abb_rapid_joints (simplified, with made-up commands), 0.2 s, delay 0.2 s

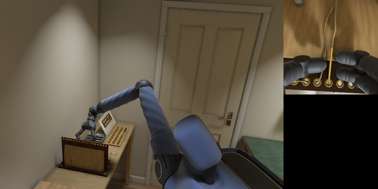R joints 4 115 -56 77 7 77 -33, 464 -899 195, 31 67 -68, -91 41 -1, 15, tips 0 -19 159, 15 17 160, -15 20 161. Torso joints 645. Base. Camera 442 474 1073, -26 -91 -33, -97 25 7
MoveAbsJ [3.7,115.4,-56.2,77.0,6.7,77.0,-32.6], v10, fine, tool0;
g_MoveTo 14.8;
Set_thumb [0.0,-18.5,158.6];
Set_index [15.2,17.0,159.9];
Set_middle [-15.2,20.4,161.1];
Set_torso [644.9];
Set_base [0.0,0.0,0.0];

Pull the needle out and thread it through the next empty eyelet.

MoveAbsJ [-0.4,115.5,-56.0,75.3,7.2,75.8,-34.4], v100, fine, tool0;
g_MoveTo 13.1;
Set_thumb [0.0,-19.1,158.2];
Set_index [15.2,16.7,159.5];
Set_middle [-15.2,17.0,160.1];
